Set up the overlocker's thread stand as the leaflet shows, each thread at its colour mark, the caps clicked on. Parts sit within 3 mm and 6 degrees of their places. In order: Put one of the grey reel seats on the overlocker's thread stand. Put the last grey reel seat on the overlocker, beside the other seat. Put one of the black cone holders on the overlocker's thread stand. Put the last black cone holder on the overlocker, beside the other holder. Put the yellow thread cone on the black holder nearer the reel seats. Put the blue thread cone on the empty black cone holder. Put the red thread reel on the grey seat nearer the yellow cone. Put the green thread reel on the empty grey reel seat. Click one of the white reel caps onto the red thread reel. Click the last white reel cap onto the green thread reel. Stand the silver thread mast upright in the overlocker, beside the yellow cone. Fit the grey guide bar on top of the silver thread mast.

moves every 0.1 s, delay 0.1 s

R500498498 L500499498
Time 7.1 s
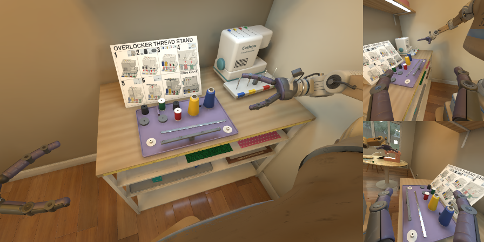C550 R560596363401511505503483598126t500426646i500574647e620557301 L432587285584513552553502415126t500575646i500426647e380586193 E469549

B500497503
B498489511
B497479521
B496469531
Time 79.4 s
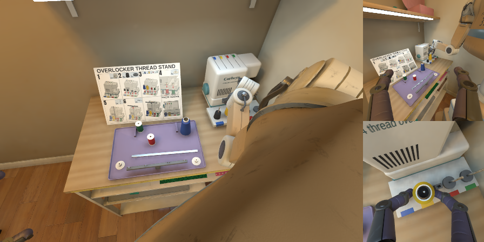C552 R566655394510587549598499482038t500472646i500527646e539611302 L419586265566513574574502433126t500575646i500426647e395586163 E452552

R500500499t500499500i500501500
Rt500497500i500503500
Rt500495500i500505500
Rt500494500i500506500
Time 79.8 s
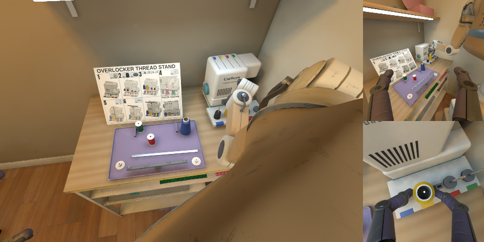C552 R566656394510587549598499482042t500470646i500529647e539611302 L419586265566513574574502433126t500575646i500426647e395586163 E452552

Rt500496500
Ri500502500
hold
hold
R500488498
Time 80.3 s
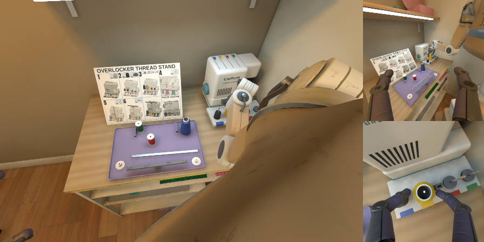C552 R566656394510587549598499482053t500465646i500534647e539611302 L419586265566513574574502433126t500575646i500426647e395586163 E452552

R498478496500498501500
R491472487500493502500
R482471478501488503500t500494500i500506500
R473473472500485503500
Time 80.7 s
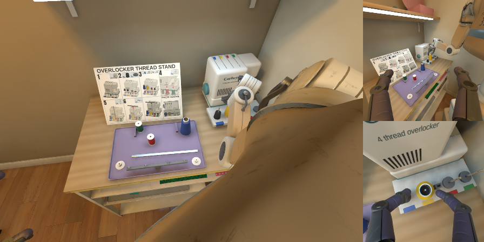C552 R564649392506587549599500487053t500465646i500534647e539611301 L419586265566513574574502433126t500575646i500426647e395586163 E452552

R466477471499485502500
R461483472498486501500
R457488475498487500500
R454494479498488499500
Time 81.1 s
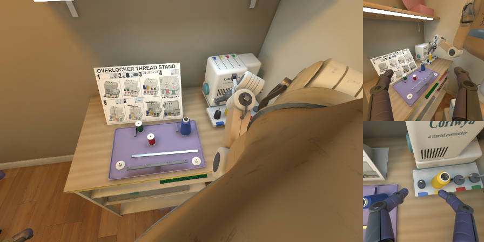C552 R550639381494587549600503507064t500459646i500540647e535612292 L419586265566513574574502433126t500575646i500426647e395586163 E452552

R451500482499489498500
R451505486500490498500
R450509488500490499500
R450514490501489501500
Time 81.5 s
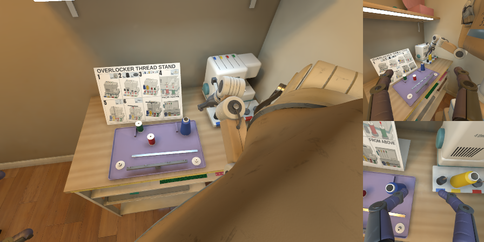C552 R530639373490588546597499523064t500459646i500540647e544614285 L419586265566513574574502433126t500575646i500426647e395586163 E452552

R453517493502489502500
R462515496502491502500
R473511498502493502500
R485506499
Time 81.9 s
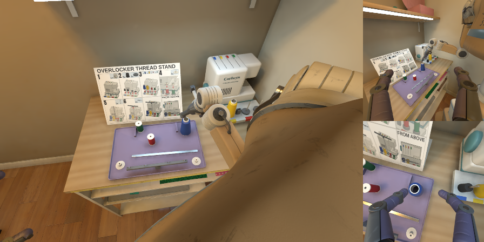C552 R510645371483587546593499536064t500459646i500540647e547614284 L419586265566513574575502433126t500575646i500426647e395586163 E452552

R495501499500498501500
hold
hold
hold
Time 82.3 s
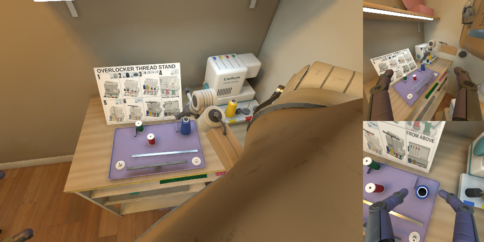C552 R506647370480587546592500540064t500459646i500540647e544614283 L419586265566513574574502433126t500575646i500426647e395586163 E452552

hold
R502500501
hold
hold
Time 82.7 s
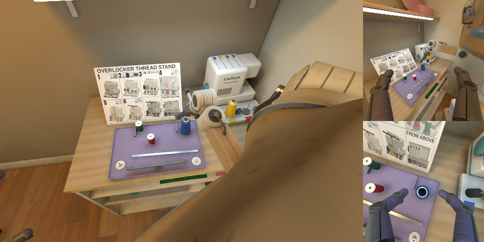C552 R506647371480587546592500540064t500459646i500540647e543614283 L419586265566513574574502433126t500575646i500426647e395586163 E452552

hold
R500511500
R499523500e500500496
R499528500e499500495
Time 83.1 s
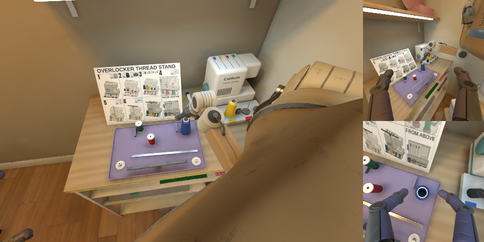C552 R506651371480587546592500540064t500459646i500540647e543614283 L419586265566513574574502433126t500575646i500426647e395586163 E452552

R501527499
R501521499
R501513500
R501506500
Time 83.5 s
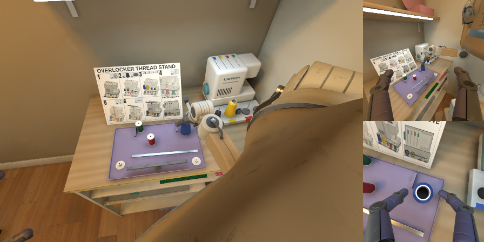C552 R506661371480587546592500540064t500459646i500540647e542614280 L419586265566513574575502433126t500575646i500426647e395586163 E452552

hold
hold
Rt500505500i500495500
hold
Rt500505500i500495500
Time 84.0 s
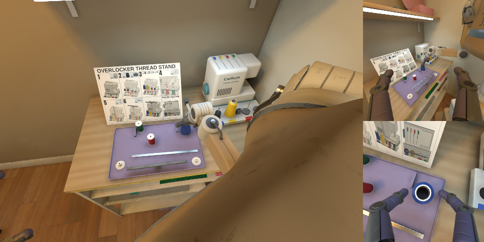C552 R506662371480587546592500540063t500460646i500539647e542614280 L419586265566513574574502433126t500575646i500426647e395586163 E452552

Rt500505500i500495500
Rt500505500i500495500
Rt500505500i500495500
Rt500504500i500495500
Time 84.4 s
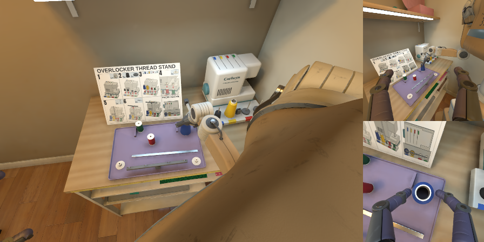C552 R506662371480587546592500540049t500467646i500533647e542614280 L419586265566513574574502433126t500575646i500426647e395586163 E452552

Rt500504500i500495500
Rt500504500i500495500
Rt500501500i500498499
Rt500505499i500491498
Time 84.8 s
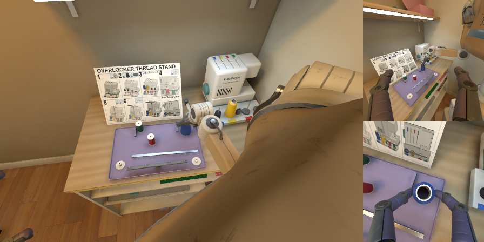C552 R506662371480587546592500540041t500471646i500529647e542614280 L419586265566513574574502433126t500575646i500426647e395586163 E452552

Rt500510497i500484495
Rt500513496i500480494
hold
Rt500513496i500480494
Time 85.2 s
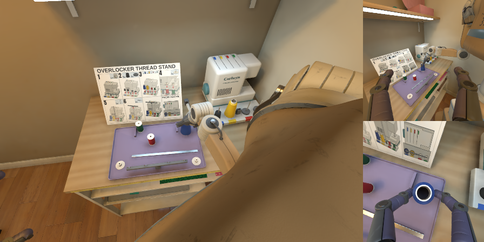C552 R506662371480587546592500540039t500472645i500527646e542614280 L419586265566513574574502433126t500575646i500426647e395586163 E452552

hold
Rt500513497
R502497500
R504488501500501500500
R508477503500502500500
R519469508500505500500
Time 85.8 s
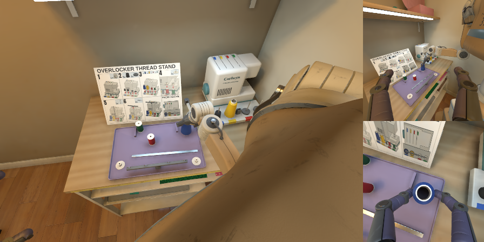C552 R506661371480587546592500539038t500472646i500527646e542614280 L419586265566513574574502433126t500575646i500426647e395586163 E452552

R531465514500509500500
R539464518500511500500
R542464520500512499500
R543466521500512499500
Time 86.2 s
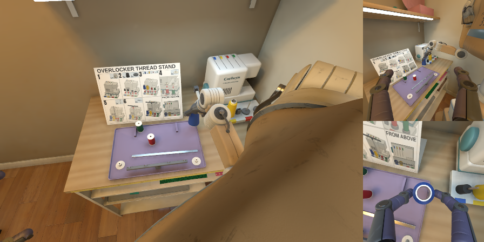C552 R518647376485587548596500529038t500472646i500527646e542614284 L419586265566513574574502433126t500575646i500426647e395586163 E452552

R544469521500513500500
R546474521500514500500
R547481521500514500500
R539494517500512499500
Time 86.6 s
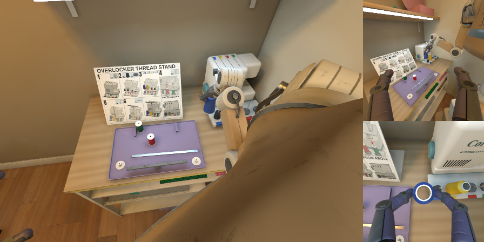C552 R537634385495587550599500510038t500472646i500527646e544613295 L419586265566513574575502433126t500575646i500426647e395586163 E452552

R529503511500509499500
R517503506500505499500
R506500501500502500500
hold
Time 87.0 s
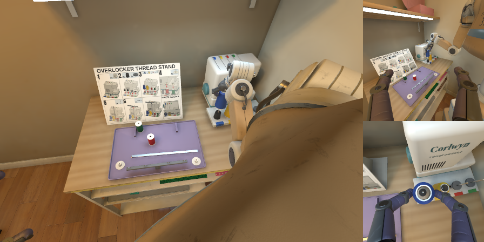C552 R549634391502587549600500497038t500472646i500527646e547611300 L419586265566513574574502433126t500575646i500426647e395586163 E452552

hold
hold
hold
hold
R500498499
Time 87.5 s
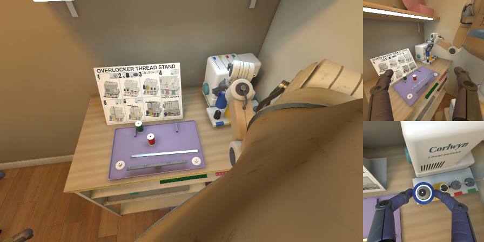C552 R549634391502587549600500497038t500472646i500527646e547611300 L419586265566513574574502433126t500575646i500426647e395586163 E452552

hold
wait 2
R501500499
R500502499
R499504499
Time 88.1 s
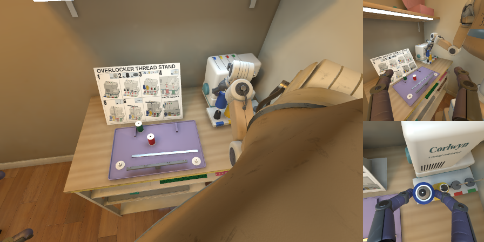C552 R549634391502587549600500497038t500472646i500527646e547611300 L419586265566513574574502433126t500575646i500426647e395586163 E452552

R500505499
R501504499
R501504499
R500504499
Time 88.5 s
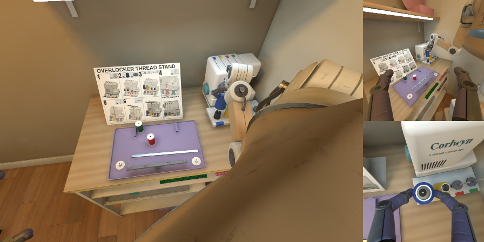C552 R549636391502587549600500497038t500472646i500527646e547612299 L419586265566513574574502433126t500575646i500426647e395586163 E452552

hold
hold
R501500499
R501510499
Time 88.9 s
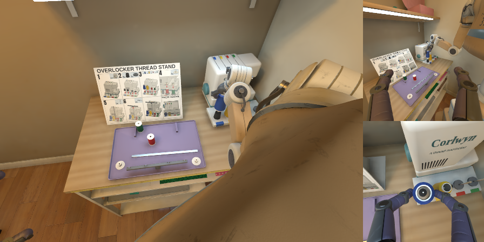C552 R549638391502587549600500497038t500472646i500527646e546612299 L419586265566513574574502433126t500575646i500426647e395586163 E452552

R501520499
R501526499
R501527499
R500524499
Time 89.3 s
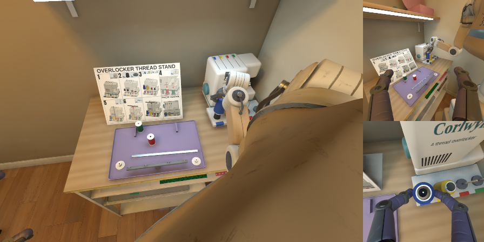C552 R549646391502587549600500497038t500472646i500527646e544612297 L419586265566513574575502433126t500575646i500426647e395586163 E452552

R501518499e500500496
R501513499e502500497
R501508499t500510497i500485496e500500499
R500503499t500503499i500495499
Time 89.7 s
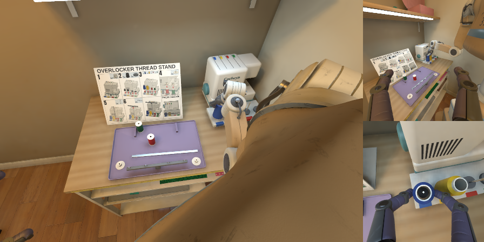C552 R549655391502587549600499497038t500472646i500527646e542613295 L419586265566513574574502433126t500575646i500426647e395586163 E452552

Rt500499500i500501500
Rt500497500i500503500
R501499499t500495500i500505500
Rt500494500i500506500
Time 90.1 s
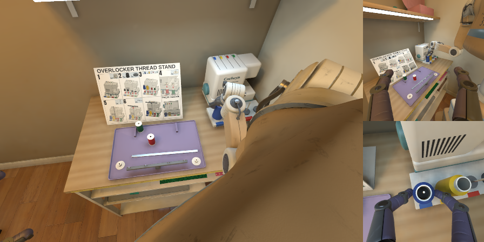C552 R549656391502587549600500497043t500470646i500529647e542613295 L419586265566513574574502433126t500575646i500426647e395586163 E452552

Rt500496500i500504500
hold
hold
hold
R500484499
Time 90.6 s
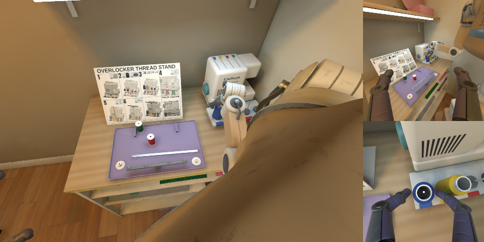C552 R549656391502587549600500497053t500465646i500534647e542613295 L419586265566513574574502433126t500575646i500426647e395586163 E452552

R496471498500499500500
R484468492500496500500
R472473486500493499500i500499500
R461482481499491499500t500504500i500494499
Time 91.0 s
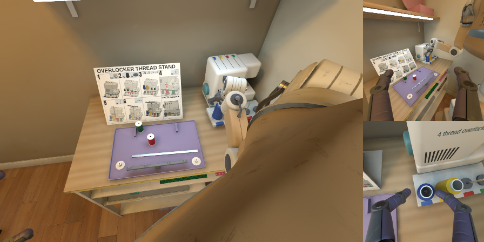C552 R546647389501587550600500499053t500465646i500534647e544613295 L419586265566513574574502433126t500575646i500426647e395586163 E452552

R455493479499489500500t500500501i500499500
R453501479499488500500t500501500
R451505479498488500500t500499500
R451509479498489501500
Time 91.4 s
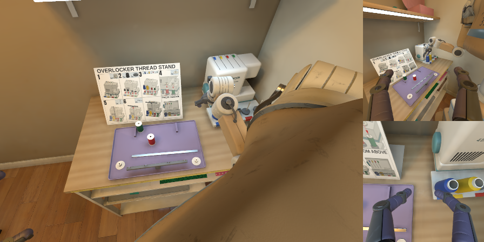C552 R527643382495587549599498514049t500466646i500532646e550613292 L419586265566513574574502433126t500575646i500426647e395586163 E452552

R453512480499489502500i500501500
R453514480499489502500
R454513480499489502500
R453513480498489501500
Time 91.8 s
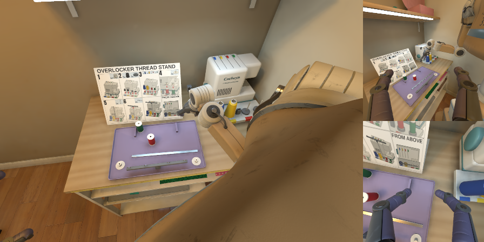C552 R507648373487588545596499529051t500466646i500533646e551613292 L419586265566513574574502433126t500575646i500426647e395586163 E452552

R453513480498490500500
R453512481499490500500
R453511480499490501500
R454510479500490501500e482499508
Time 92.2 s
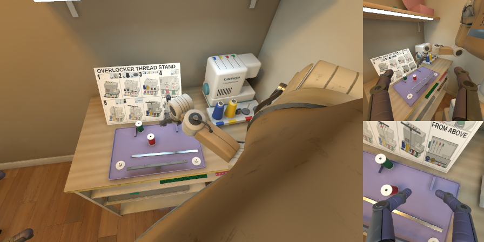C552 R486655365481589541590499543051t500466646i500533646e547612296 L419586265566513574575502433126t500575646i500426647e395586163 E452552

R455510478500491500500e482498509
R464508482500492500500e482498506
R475505487500495501500
R486502492500497501500
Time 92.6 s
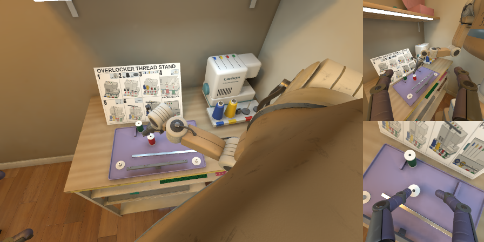C552 R467659357476589539584499554051t500466646i500533646e540611300 L419586265566513574575502433126t500575646i500426647e396586163 E452552

hold
hold
R502499500
hold
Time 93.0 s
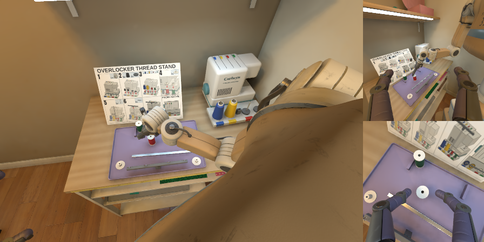C552 R464660355475589538582499557051t500466646i500533646e538611300 L419586265566513574574502433126t500575646i500426647e396586163 E452552

hold
R502499500
hold
hold
R501499500
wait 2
R501509500
R500519499
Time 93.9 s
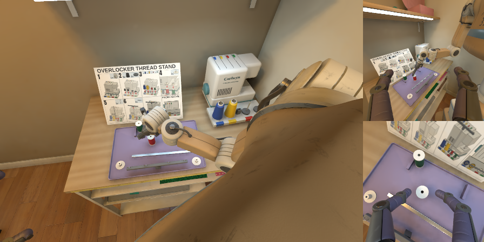C552 R464660355475589538582500557051t500466646i500533646e538611300 L419586265566513574574502433126t500575646i500426647e396586163 E452552

R500521499
R500520499
R501516500
R501510500
